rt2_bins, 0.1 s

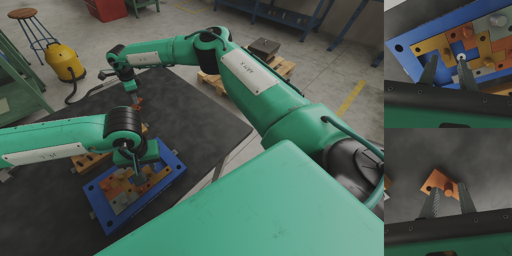R 756 -97 40, 0 1 -100, 100 -9 0, 33. L 374 -19 90, 1 0 -100, 33 94 1, 36. Base. Camera 121 -39 572, 52 -31 -79, -50 -86 0

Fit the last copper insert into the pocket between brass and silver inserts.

0 128 129 127 128 128 128 194 135 138 130 128 128 138 150 128 128 128
